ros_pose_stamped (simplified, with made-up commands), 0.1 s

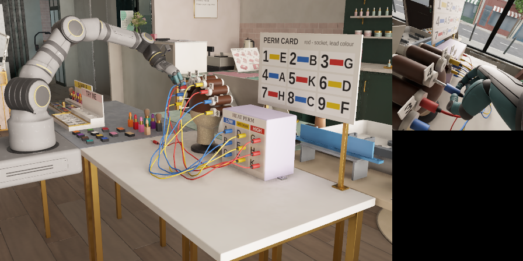R 619 53 254, 47 -2 -88, -7 -100 -1, 4, tips 15 27 90, 15 49 92, 6 38 54. Base. Camera -204 -1298 486, 53 81 -25, 83 -55 0
pose: {position: {x: 0.6189, y: 0.0533, z: 0.2542}, orientation: {x: 0.970, y: -0.033, z: 0.241, w: 0.005}}
gripper: {position: 0.0036}
thumb: {thumb_x: 0.0151, thumb_y: 0.0270, thumb_z: 0.0903}
index: {index_x: 0.0152, index_y: 0.0487, index_z: 0.0919}
middle: {middle_x: 0.0056, middle_y: 0.0377, middle_z: 0.0542}
base: {forward: 0.0000, left: 0.0000, turn_left: 0.000}

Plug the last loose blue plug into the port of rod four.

pose: {position: {x: 0.6271, y: 0.0524, z: 0.2588}, orientation: {x: 0.970, y: -0.034, z: 0.241, w: 0.005}}
gripper: {position: 0.0000}
thumb: {thumb_x: 0.0161, thumb_y: 0.0380, thumb_z: 0.0853}
index: {index_x: 0.0172, index_y: 0.0387, index_z: 0.0859}
middle: {middle_x: 0.0056, middle_y: 0.0377, middle_z: 0.0532}
base: {forward: 0.0001, left: 0.0000, turn_left: 0.000}
